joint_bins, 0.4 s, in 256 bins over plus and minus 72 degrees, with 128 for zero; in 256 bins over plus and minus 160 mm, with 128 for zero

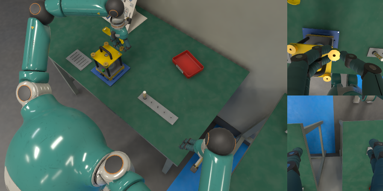R joints 115 127 -55 119 122 -108 -61, 322 -427 203, 1 1 -100, 0 100 1, 126, tips 0 -75 146, 12 74 147, -12 74 147. L joints 151 65 -98 92 -60 92 -33, 524 148 183, -1 0 -100, 2 -100 0, 14, tips 0 16 145, 12 -15 147, -12 -15 147. Torso joints 322. Base. Camera 97 -376 968, 33 31 -89, 65 -76 -2

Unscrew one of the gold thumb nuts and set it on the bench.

128 128 128 128 128 128 128 255 128 128 128 128 128 128 128 128 128 117 115 131 117 122 122 103 0 128 128 128 128 128 128 128 128 128 128 128 128 128
